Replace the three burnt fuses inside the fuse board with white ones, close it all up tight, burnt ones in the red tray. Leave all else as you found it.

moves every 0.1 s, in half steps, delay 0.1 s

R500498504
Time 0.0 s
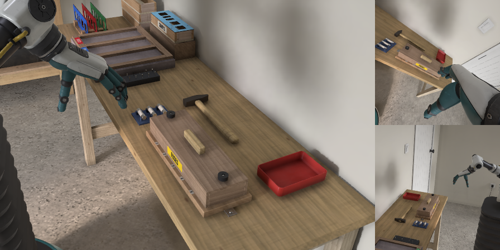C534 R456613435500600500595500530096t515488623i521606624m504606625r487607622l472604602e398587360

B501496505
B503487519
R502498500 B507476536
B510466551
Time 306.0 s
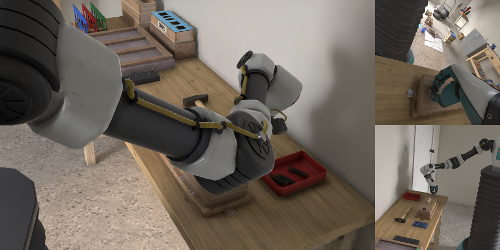C534 R525656435500600500400500500019t515529624i524563625m507562626r490541561l479540555e517593368

R498504498t501509498i499496499m499496498r500500498l500500499
R498502498t501509498i499495499l500500498
R496502498t500508498r500500497
Rt500507498m500497499r500501498l500501498
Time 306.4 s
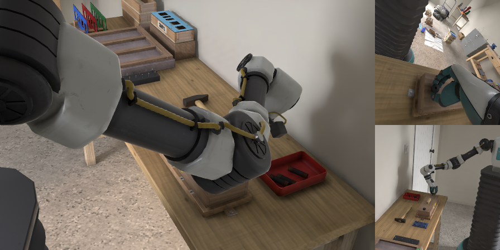C534 R525657435500600500400500500017t515530624i524563625m506561625r490541559l479540553e516593368

hold
Rt500506499m500498500
Ri500496499
Rt500507499m500497499
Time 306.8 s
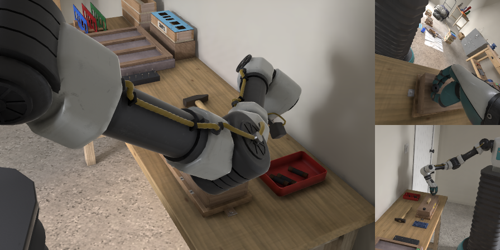C534 R525657435500600500400500500018t515529624i524563625m506561626r490542558l478541552e516593368

R500500498
R498504498t500506498i499497499m500498499
R498504498t500504499r500500501l500499501
R498502498i499498499m500499499r500499502l500499502
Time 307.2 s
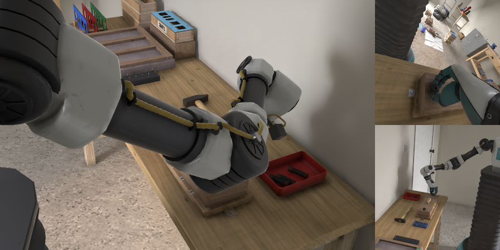C534 R525658435500600500400500500018t515529624i524563625m506562626r490542558l478541553e516594369

R498500498500502500500i500497499
R498498498500508500500t501506498m500498499
R500498496500542498500t501509498i499495499m500497499r499501499l501500500
R502498496500582498500t501511497m500496499r499501498l501501498
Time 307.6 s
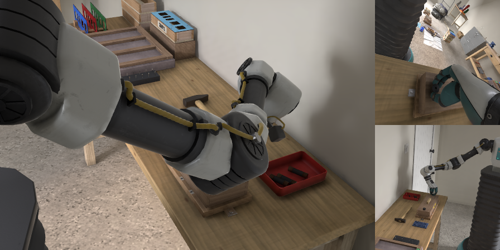C534 R525659435501600500401501513017t515530624i524563625m506562625r490542559l478540554e518594364

R500496494500596500500t502513496i499493498m500494498r500501498
R500496494502594502500t502514496i499491497m500493497r500501498
R498498496502586500500r500501498l500500499
R496498496502576500500
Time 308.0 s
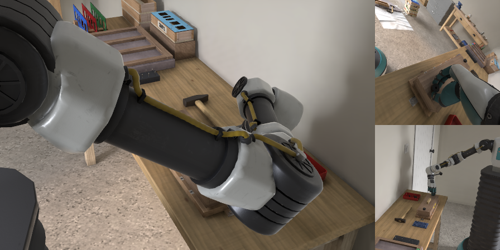C534 R526659434501600499430501572016t514531624i524563625m506562625r490543557l479541552e530588344

R496496496502568500500t503512497i498492498
R496496496500564500500m500493498l500501499
R496496498500544502500t504511497m500494498
R494496498502520500500t503510497i499494498
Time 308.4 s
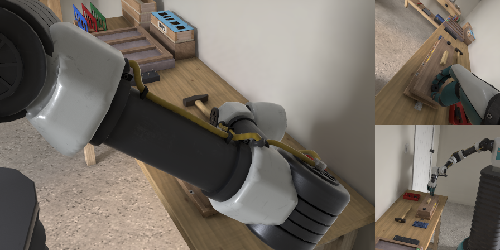C534 R526659434500600499467501594016t514531624i524563625m506562626r490543556l478542551e531587336

Rt503508498m500495498
Rt503506499i499496499m500496499
Rm500497499
R478496491t501503499i500498499m500498499
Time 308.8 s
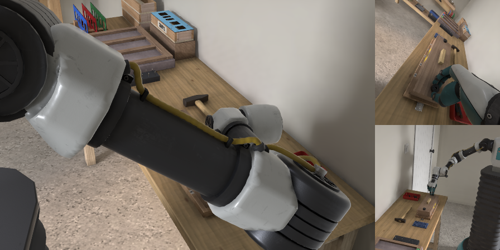C534 R526659434501600500469500595018t514530624i524563625m506562626r490543556l478542551e531587335

R451494483t500500499i500501500m500501500
R453494474t501498499i500503500m500501499
R482496469t500494500i500506500m500503499
R521498479t500494501i500505500m500507500r500498503l500498503
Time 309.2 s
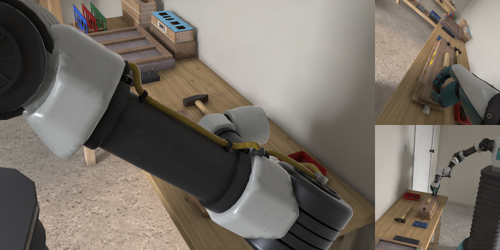C534 R519658429501600500469500595024t514527624i524566625m506566625r490543556l478542551e532586331

R548498494m500505500r500497504l501497505
R559498513t501498501r500498507l500499503
R563500527i500501500l501499505
R542502540m497487497r500499503
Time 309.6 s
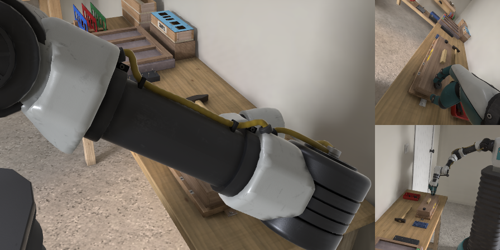C534 R530658433500600500469500595034t515524625i525576626m507571626r490540563l478539557e535581334

R513502549i497492499r500500502l501499504
R470496540m500499500r500500502
R443494517i500499500
R435494491m500502501r500500501
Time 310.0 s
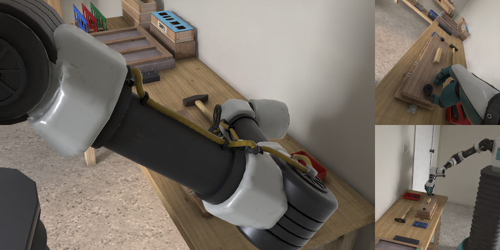C534 R525658439501600500469501595034t508519625i523568625m506568625r490540565l479539559e528591339

R437496473i500501500m500501500
R456496458t511509499
R491498448t507509499
R528498458t501502499
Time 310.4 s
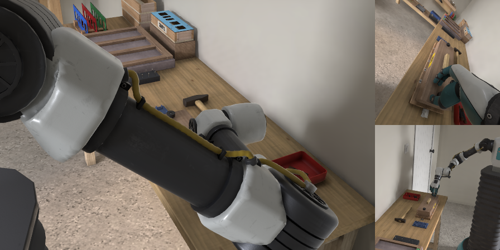C534 R519658431501600500469500595029t516525624i523569625m506569625r490540566l479539560e531588331

R549498483t499499500
R557498509
R563500525
R542502540m498487497
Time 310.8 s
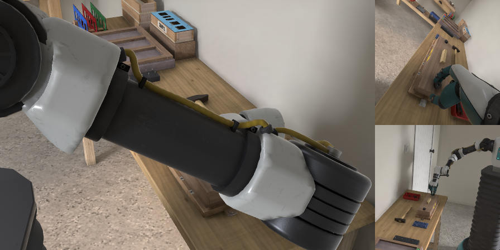C534 R530658433500600500469500595034t516524624i525576626m506571625r490540566l479539560e535581334

R511502550i498491499
R468498540t499500500m500499500
R443494517500500500500i500499500m500502501
R435494491
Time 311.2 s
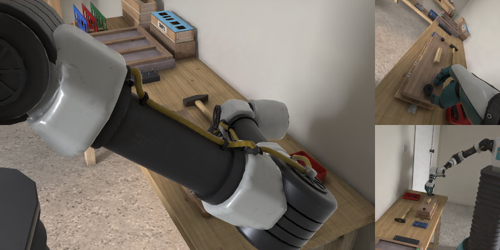C534 R526659439500600499469501595032t510521624i523568625m506568625r490540566l479539560e528592339

R437496473t505503500
R458496458t511509500i500501500
R493498448t507509500
R528500460t501502500
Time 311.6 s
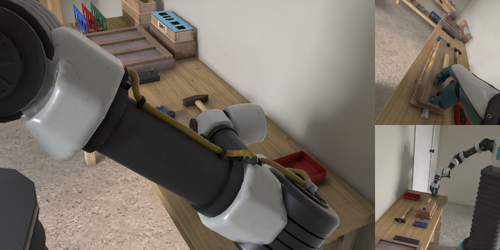C534 R519658431500600500469500595029t516525624i523569625m506569625r490540566l479539560e531587332

R549500483
R557498509
R561500525t499499500m498493498
R542500540m498487497
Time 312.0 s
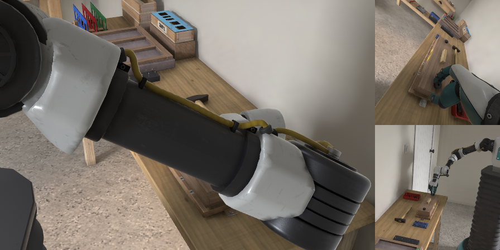C534 R530658433500600500469500595033t515525624i525576626m506571625r490540566l479539560e535581334

R511500550i498492499
R470498540i499495500m500499500
R443496517i500499500m500502500
R435494491
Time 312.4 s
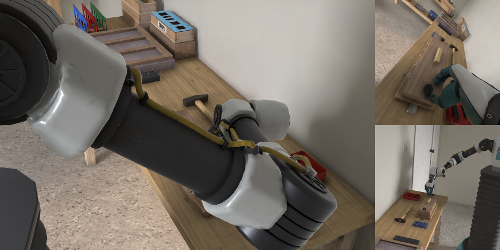C534 R526659439500600499469500595032t510522624i523568625m506568625r490540566l479539560e528592339

R437496473
R458496458t511509500
R493496448t507509499
R526498459t501502500m500500501
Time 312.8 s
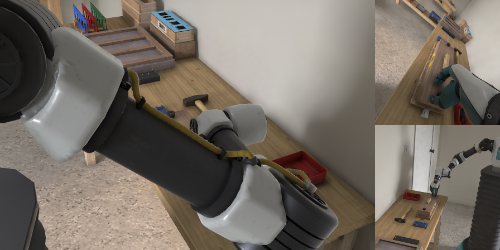C534 R519658430500600500469500595028t517526624i524569625m506570625r490540566l479539560e531587332

R549500483
R557500509
R563500525t499499500m499493498
R540502530m499487497
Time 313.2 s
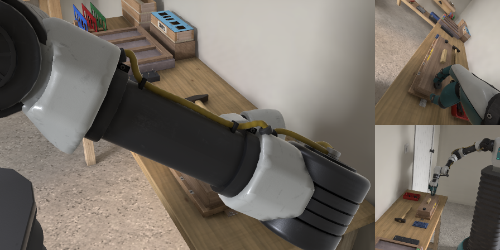C534 R528658432499600500468499595035t516525624i526576626m506573626r490540566l479539560e535581334

R507502526i497492499
R475498511i499493499m500499500
R460494498i500499500m500502500
R468496492
